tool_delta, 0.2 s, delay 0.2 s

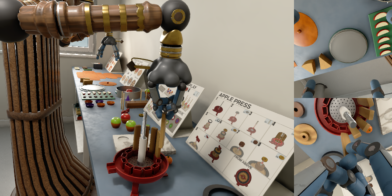R 75 221 591, 4 99 9, 81 -8 58, 0, tips 0 34 120, 21 1 181, -1 17 180, 18 0 147. L -319 192 1822, 0 100 0, 72 0 -69, 195, tips 0 110 179, 110 0 179, 0 -110 179, -110 0 179. Base. Camera 479, 3 28 96, 100 -9 0

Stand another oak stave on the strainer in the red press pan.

R499497543500499500500t500500501i493504497m506492496r500500499 L500500500500500500500 B500500500
